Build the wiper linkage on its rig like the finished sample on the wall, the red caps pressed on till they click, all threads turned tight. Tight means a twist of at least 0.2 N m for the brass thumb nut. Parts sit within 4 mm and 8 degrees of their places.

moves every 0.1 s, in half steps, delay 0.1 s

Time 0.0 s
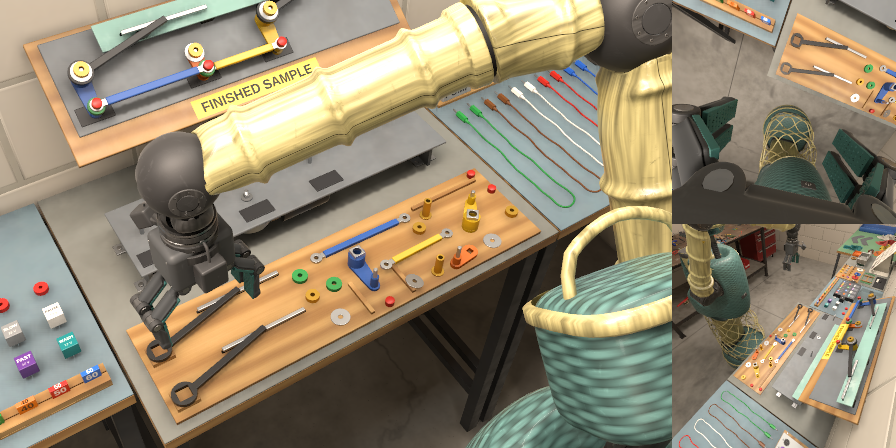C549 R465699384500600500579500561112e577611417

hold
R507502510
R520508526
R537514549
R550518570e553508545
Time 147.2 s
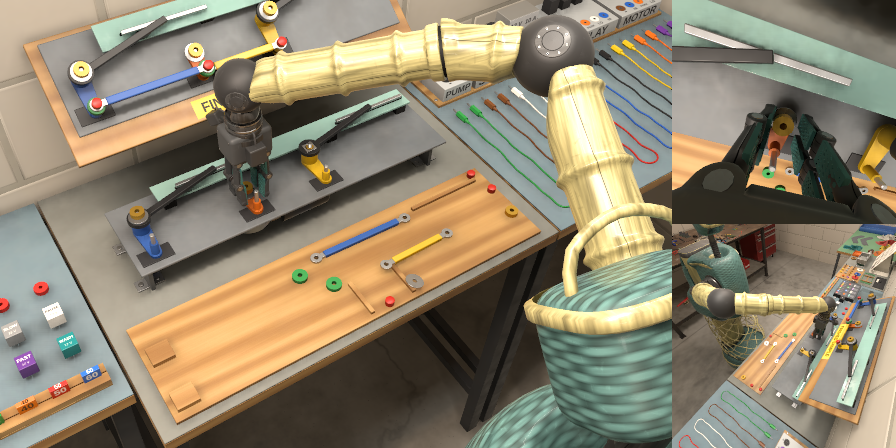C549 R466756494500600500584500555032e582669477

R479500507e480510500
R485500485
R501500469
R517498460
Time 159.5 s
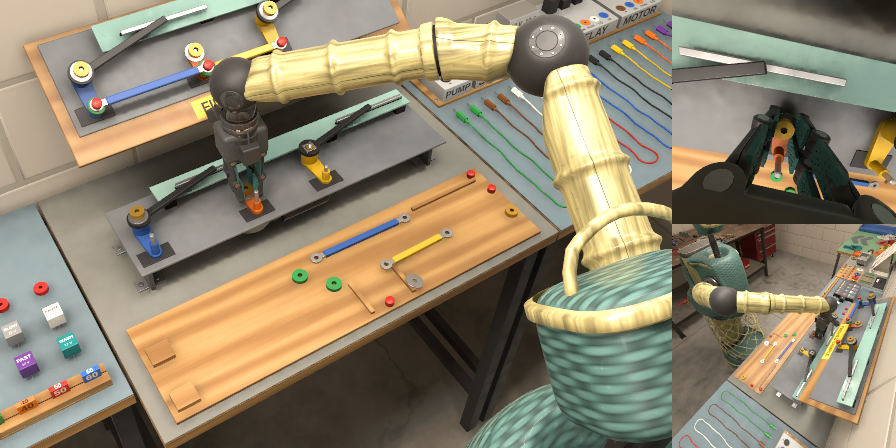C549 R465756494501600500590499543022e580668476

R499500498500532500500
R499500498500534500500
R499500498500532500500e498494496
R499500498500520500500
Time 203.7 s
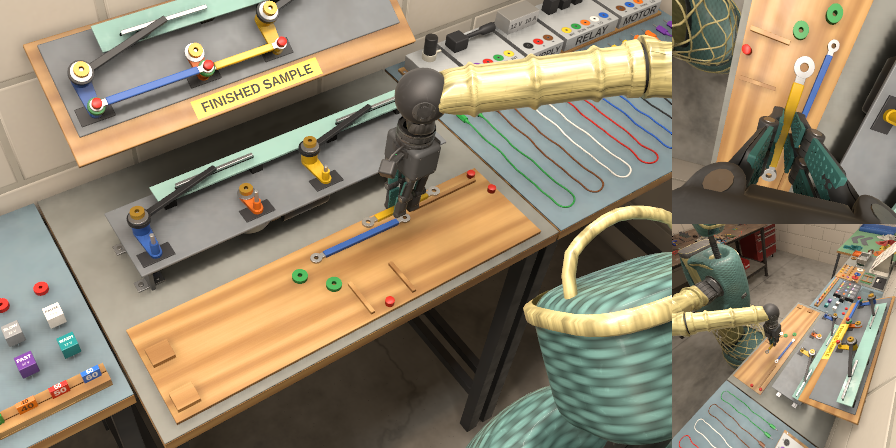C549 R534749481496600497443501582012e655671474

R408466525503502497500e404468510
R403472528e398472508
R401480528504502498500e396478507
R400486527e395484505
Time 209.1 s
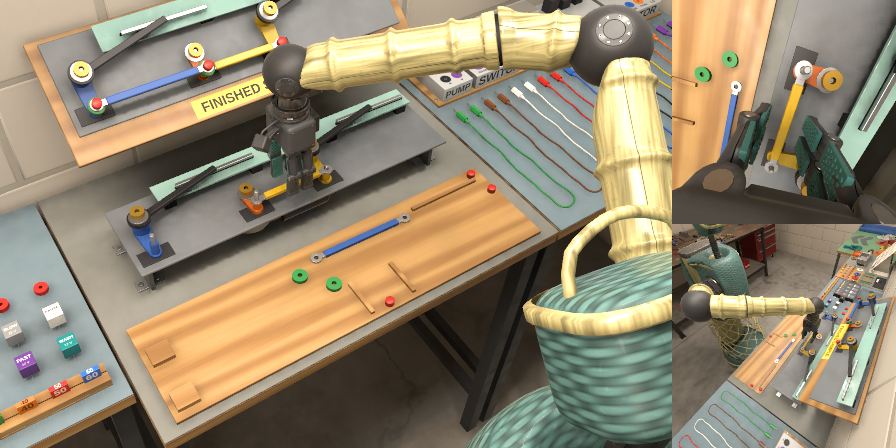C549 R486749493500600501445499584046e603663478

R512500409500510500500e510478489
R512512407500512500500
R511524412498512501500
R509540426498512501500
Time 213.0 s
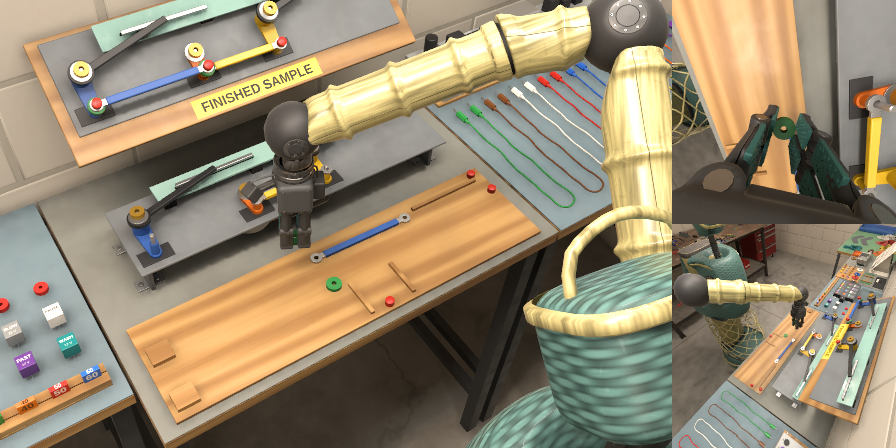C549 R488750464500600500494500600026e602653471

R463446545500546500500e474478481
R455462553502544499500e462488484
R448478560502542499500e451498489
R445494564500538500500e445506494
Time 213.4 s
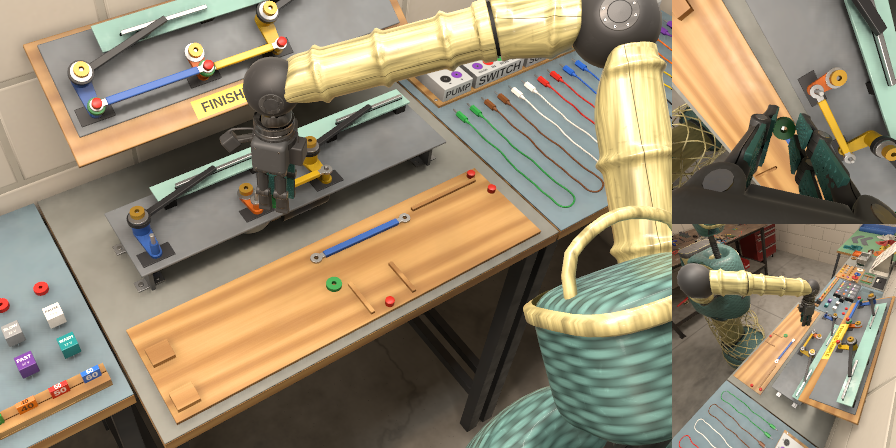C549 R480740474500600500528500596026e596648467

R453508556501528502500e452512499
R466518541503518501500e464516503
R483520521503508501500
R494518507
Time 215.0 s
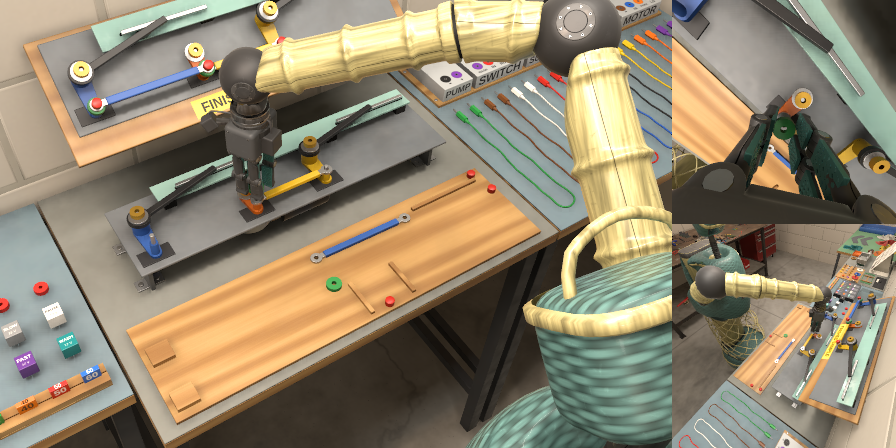C549 R471745485500600500545500589026e585652468

R499510498
R499510498
R500510500
R500510500
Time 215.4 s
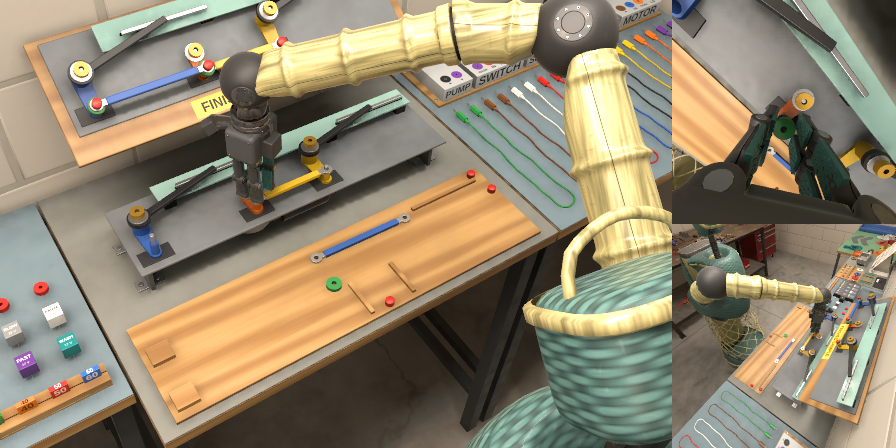C549 R471748485500600500545500589026e584652468

R499510498
R499510498
R499510498
R500510500
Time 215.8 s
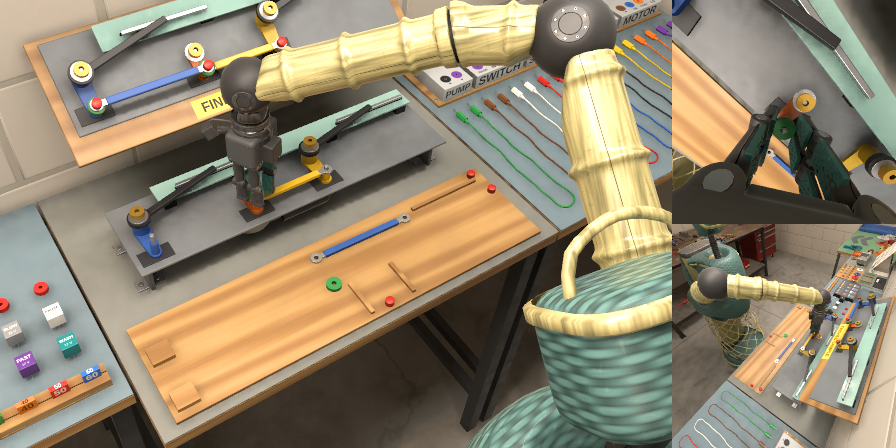C549 R471750485500600500545500589026e584653468

R500510500
R499508498
hold
hold
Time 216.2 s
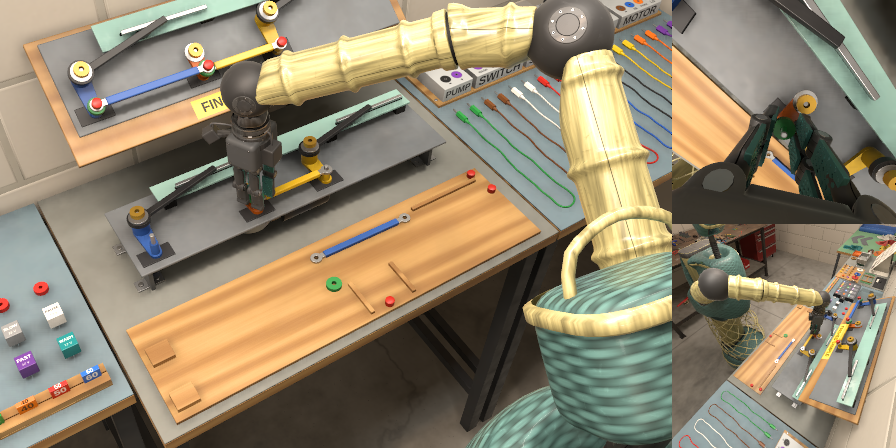C549 R471752485500600500545500589026e583654468

R500500500
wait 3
R500500500500500500519
hold
hold
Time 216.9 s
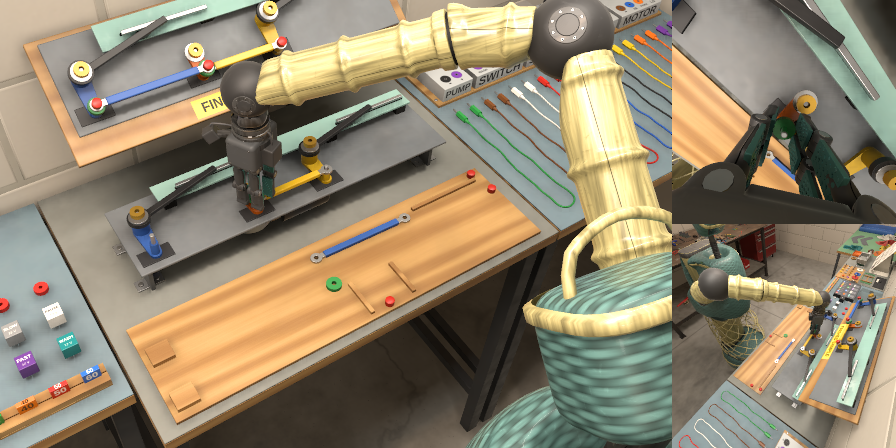C549 R471752485500600500545500589032e583654468

hold
hold
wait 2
R501484497
R504472494
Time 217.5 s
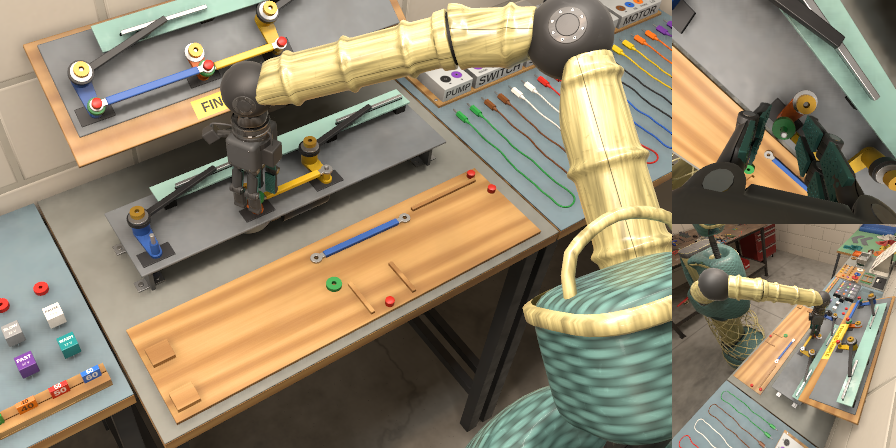C549 R471752485500600500545500589045e583654468

R521470482500496500500
R540478467500492500500
R559488454500488500500e562480501
R571496442500482500500e571486503
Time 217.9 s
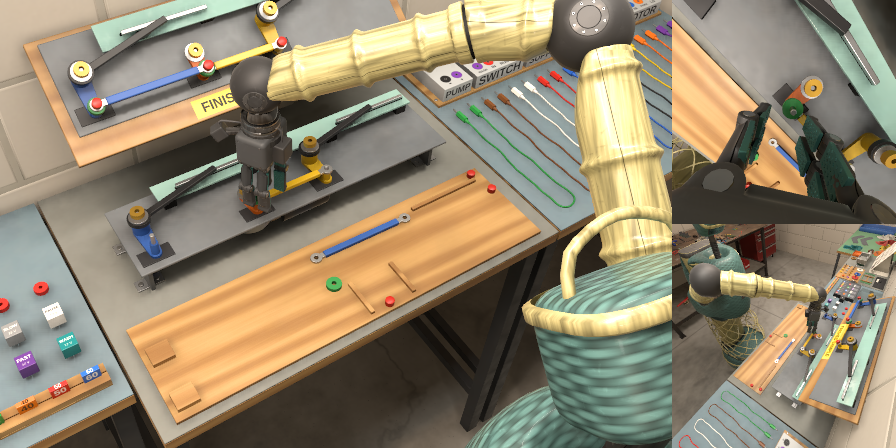C549 R479746479500600500541500591045e592648467

R578504439500476500500e573488503
R577512437499474498500e571492503
R571522442497474499500
R564532448497476499500
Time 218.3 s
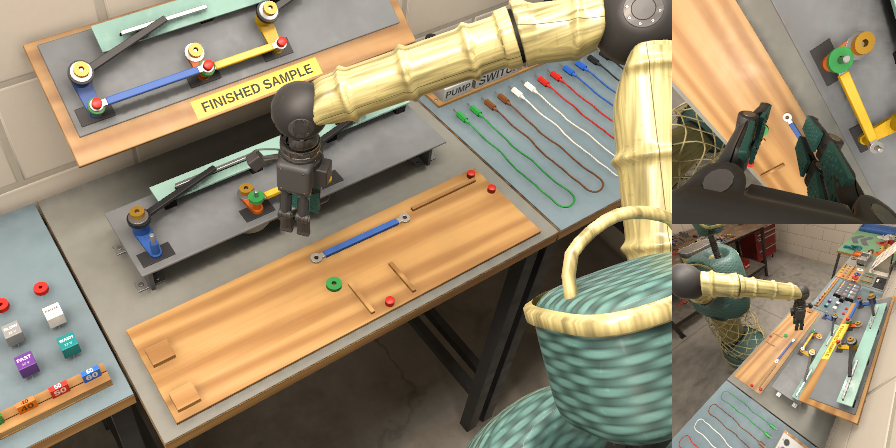C549 R495749465499600501523500597045e607647467

R555544456499478498500
R545554463499480498500e524518514
R532564473499482498500e511526519
R521568484500486500500e495526518
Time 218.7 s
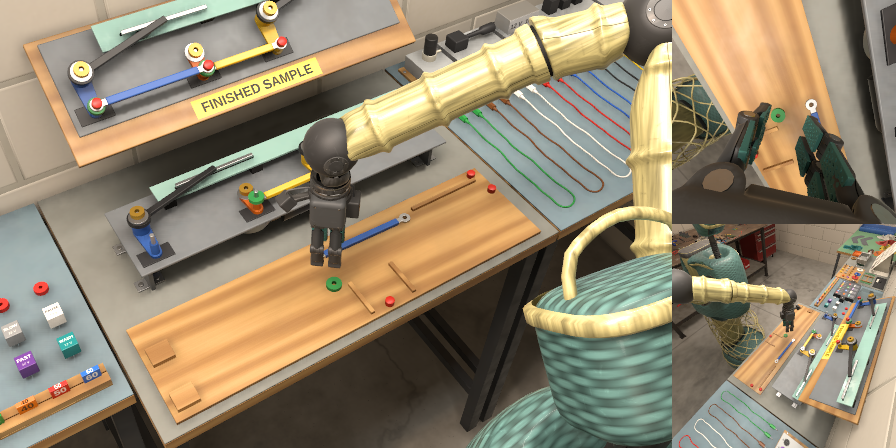C549 R504758458500600500509500600045e613648469

R511560491500492500500e489522514
R503542497
R501522497
hold
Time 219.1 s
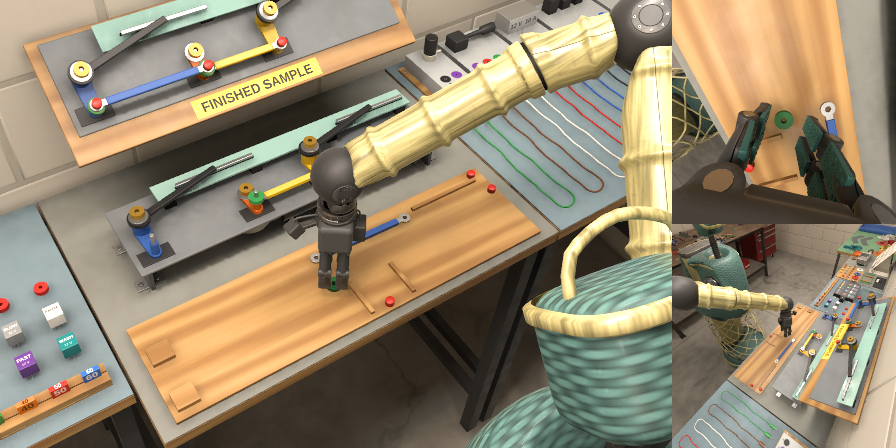C549 R506769456500600500504500600045e611653472

hold
R500498500
hold
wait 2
R500516500
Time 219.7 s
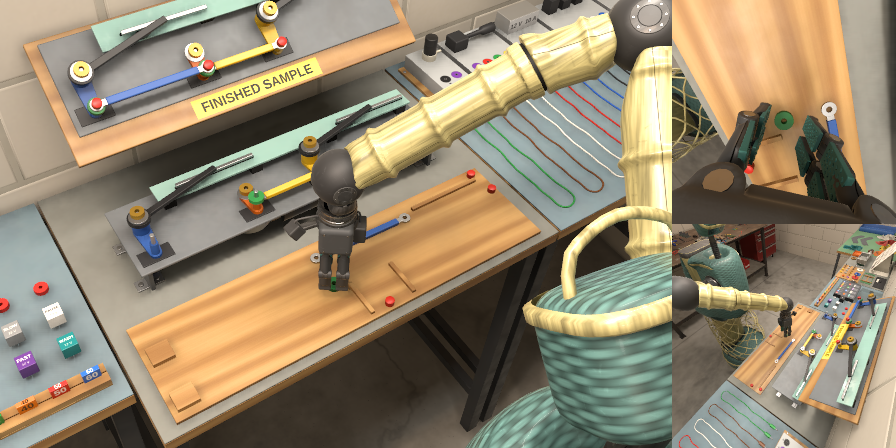C549 R507770456500600500504500600045e611653472

R501532502499498498500
R501536502
R498528501500500500500
R499516498
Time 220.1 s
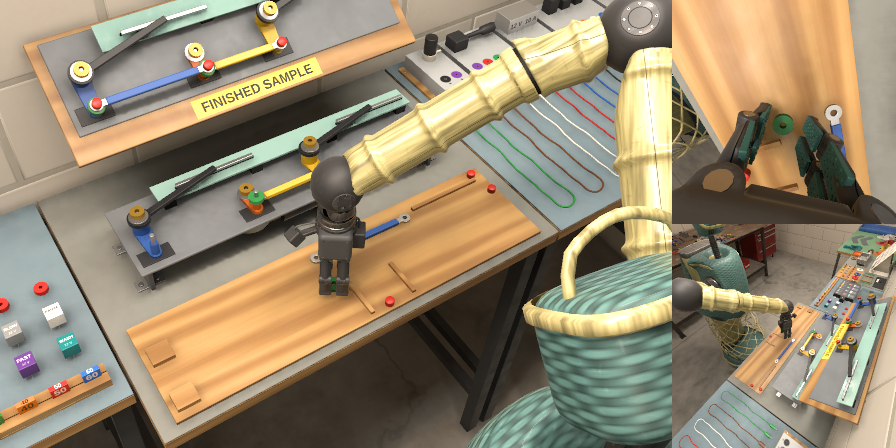C549 R507775457501600500503500600045e608655473

hold
hold
R500498500500500500460
R499498498500500500460e504506505
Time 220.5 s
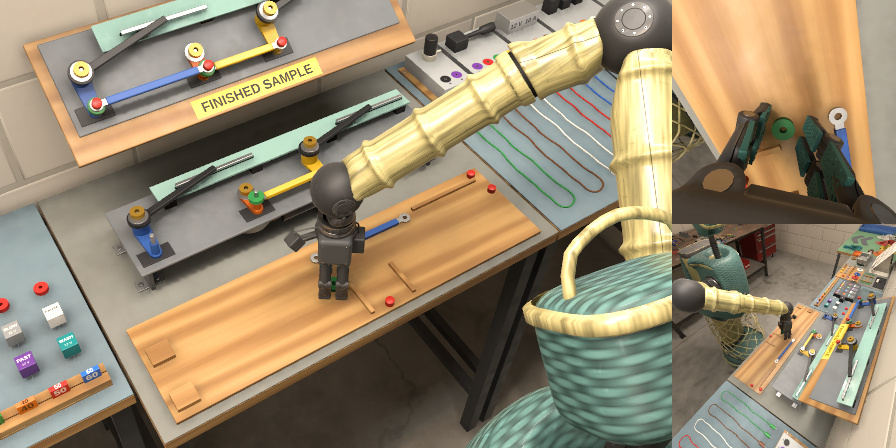C549 R507777456500600500504500600045e607655473

R499500498500500500460
hold
R500500500
hold
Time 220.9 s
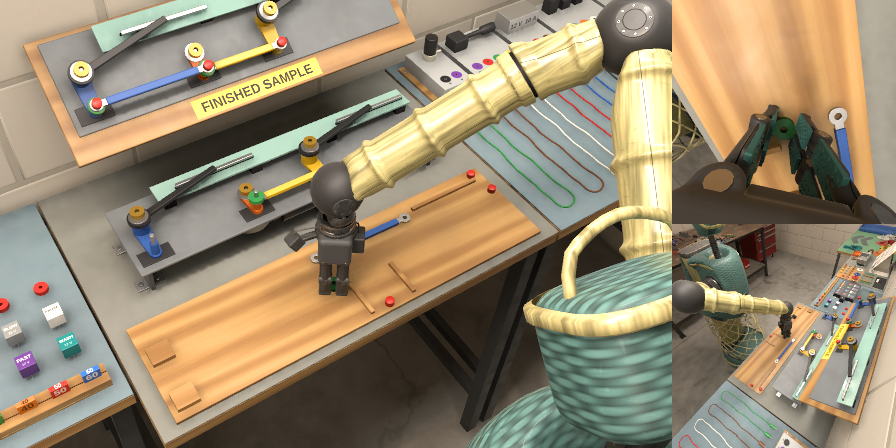C549 R506777456500600500504500600026e608656474

hold
hold
R500478500
R497454499
R493434499500504500500e518476486
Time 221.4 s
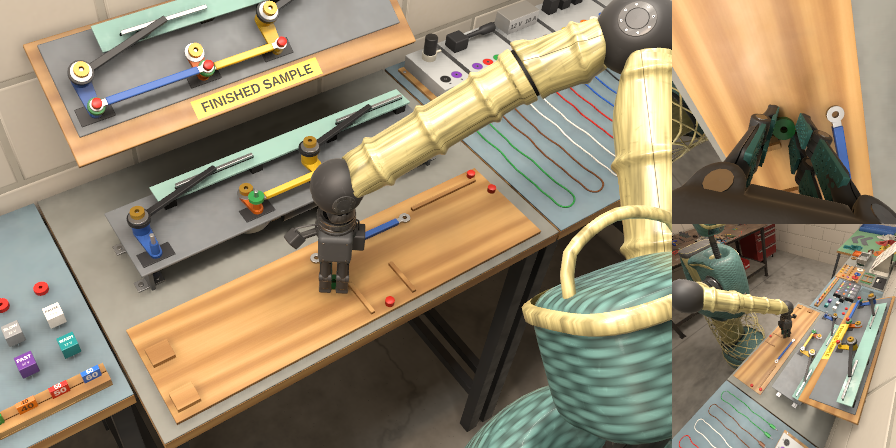C549 R506774457500600500504500600026e608655473

R484426498500506500500e512474484
R471426500500508500500e499474483
R459430501500510500500e483474481
R445436500500512500500e465476480
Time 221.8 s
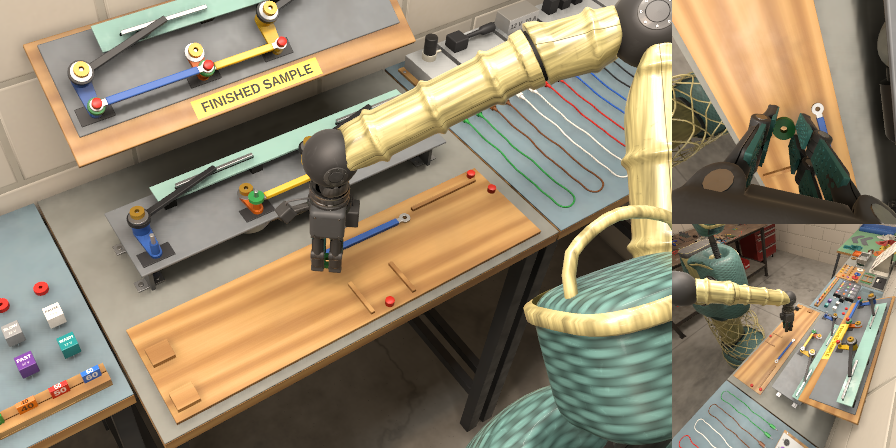C549 R502758457500600500509500600026e611650470

R432442499500512500500e452478480
R421450500500514500500e436482480
R412458499500516500500e428488480
R404464501500516500500e419492479
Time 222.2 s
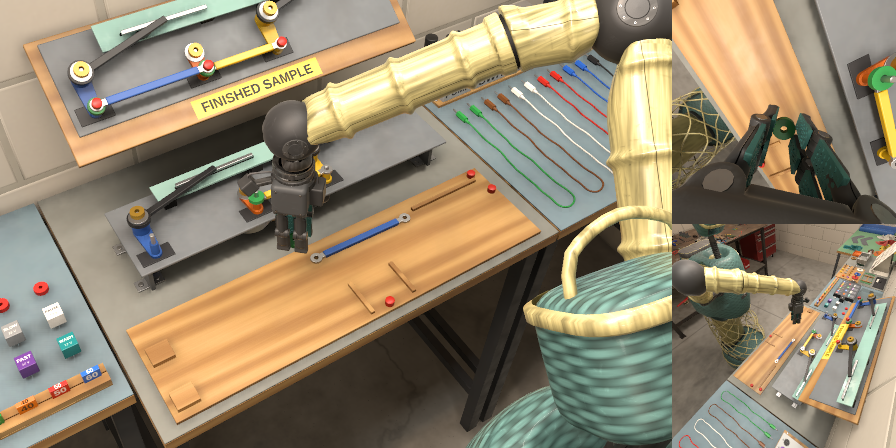C549 R487746457501600500519500598026e601645466

R398472501501518502500e412498478
R393478501501518502500e409502477
R393484499501518502500e405508474
R393488501501516502500e405514474
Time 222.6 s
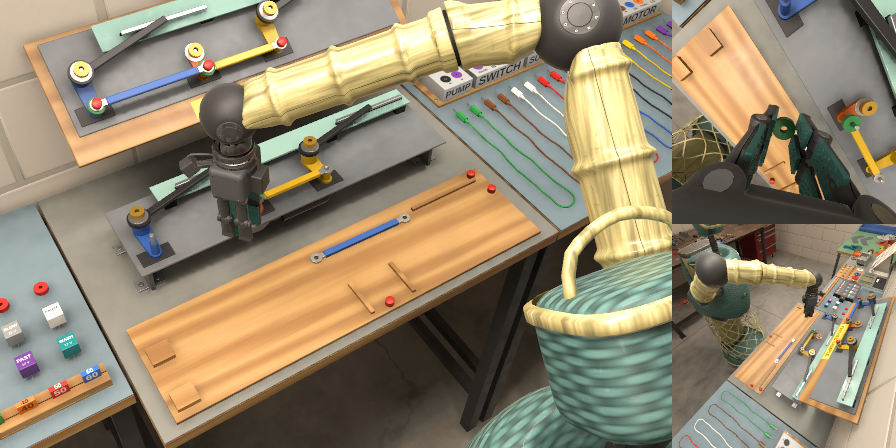C549 R464740457501600499531500595026e581644461

R393494501501516502500e405520472
R392496502501514502500e404526470
R395502500503512501500e406532471
R410508500503510501500
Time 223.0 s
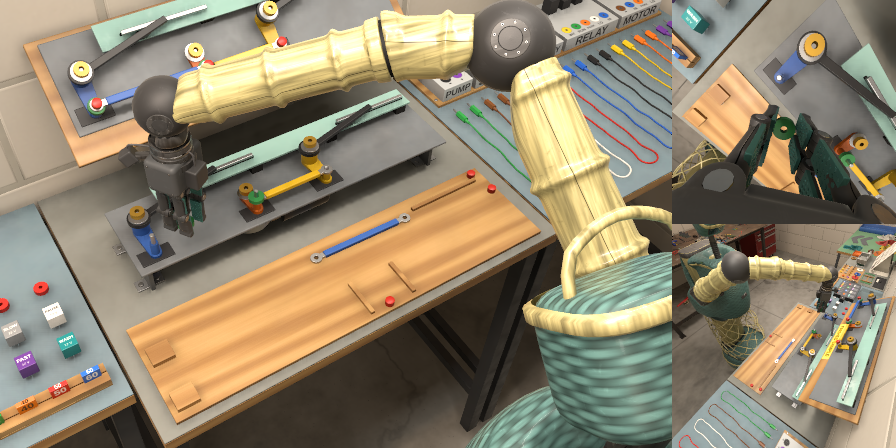C549 R441739458501600499542500591026e560649455

R431518502501506502500
R462520504
R488520503
R500518500
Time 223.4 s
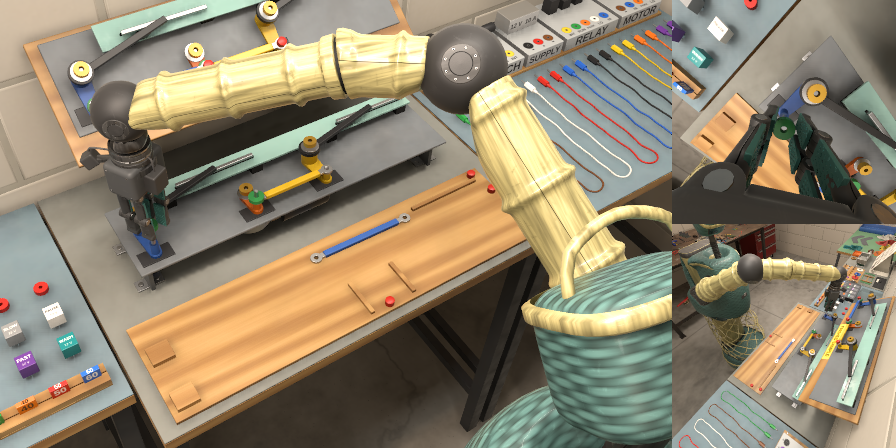C549 R428743458501600499545500589026e545655451

R502514499
R500508500
hold
hold
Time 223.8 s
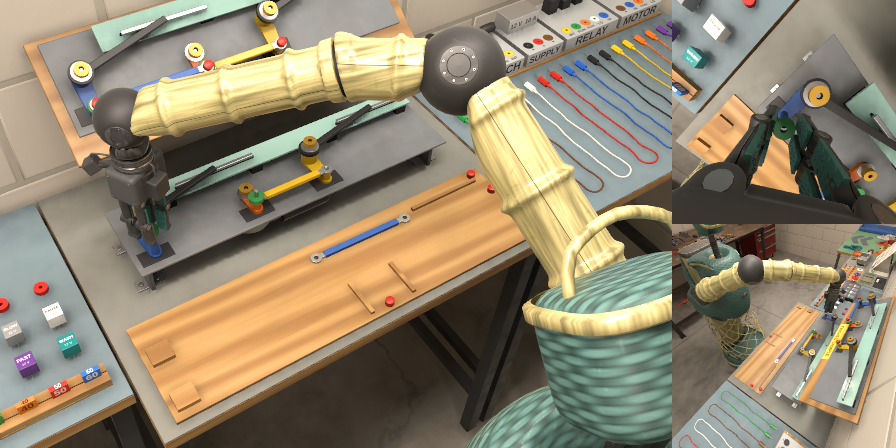C549 R428745458500600499545500589026e545656451

hold
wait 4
R502500499502502499500
R502502499
R501506497
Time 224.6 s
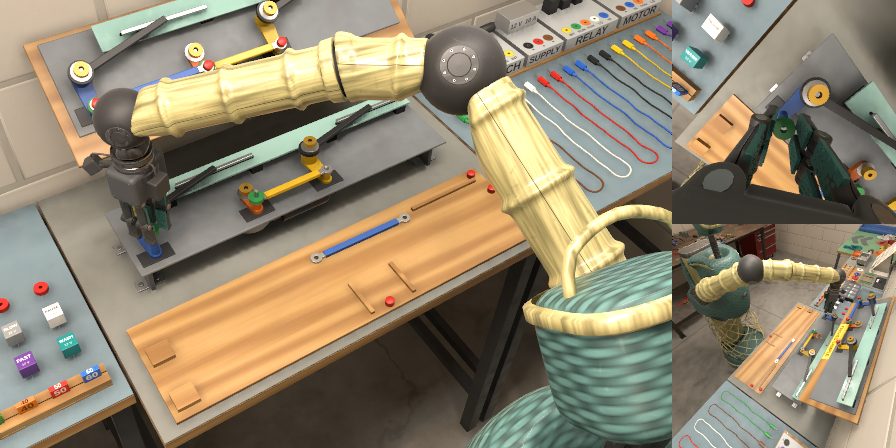C549 R429745458500600500546500589026e545656451

R499510498
R500510500
R500508500
R500508500
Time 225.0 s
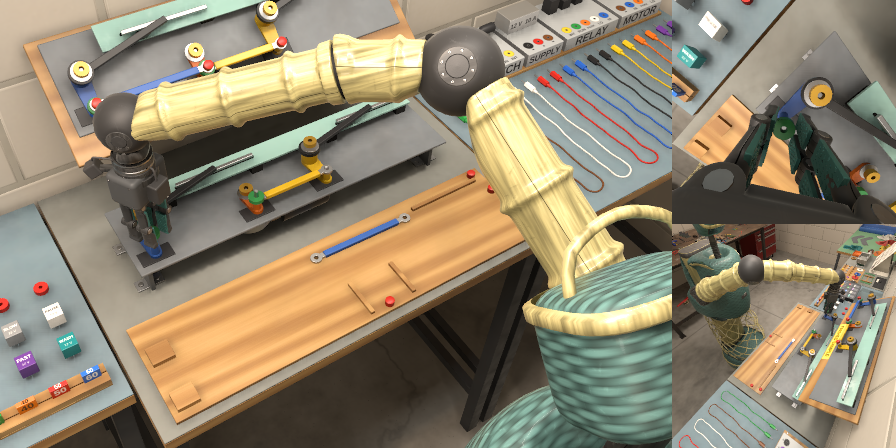C549 R429747458500600500546500589026e544656451

R500508500
R500508500
R502508499
R502508499e503508507
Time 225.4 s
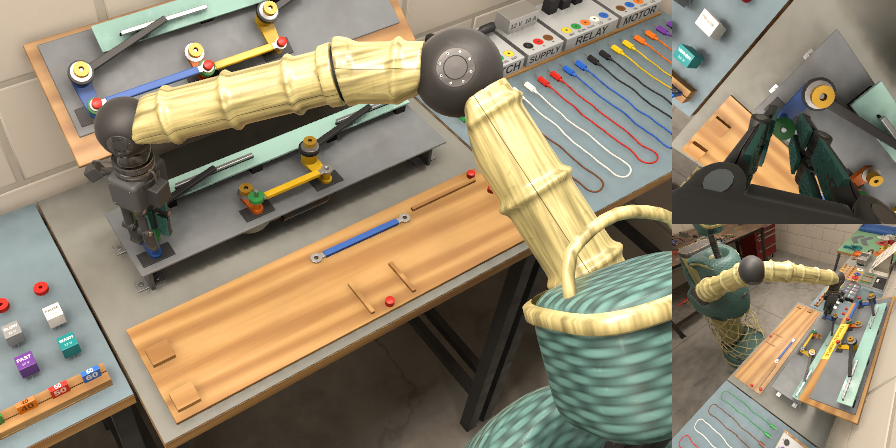C549 R429749458501600500546500589026e544657451

R500510500
R500510500
R499508498
R499508498
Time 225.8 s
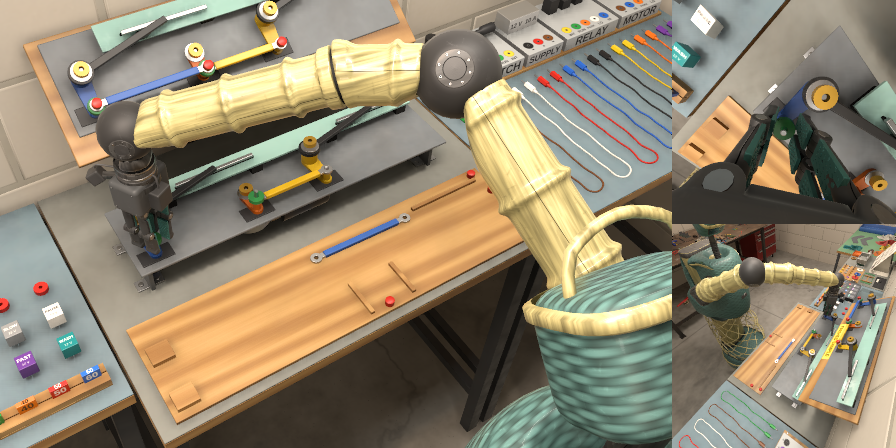C549 R429751458501600500546500589026e544658452

R500508500
hold
hold
R500502500501500502519
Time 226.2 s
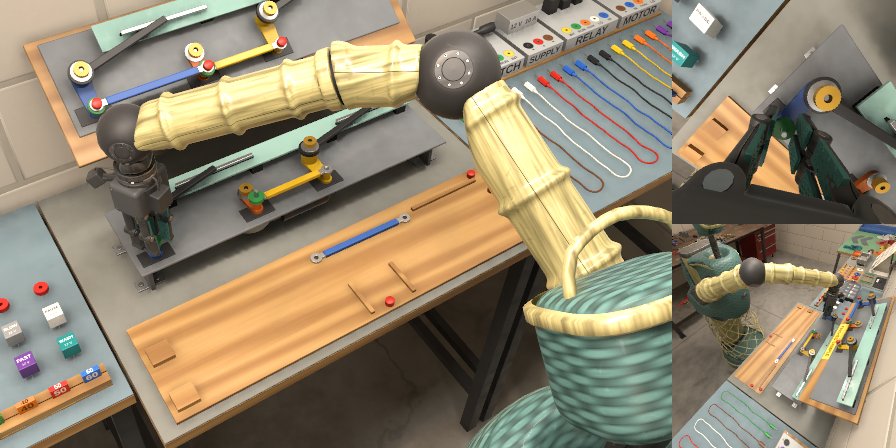C549 R429752458500600500546500589026e544659452

hold
R500500500500500500500
hold
hold
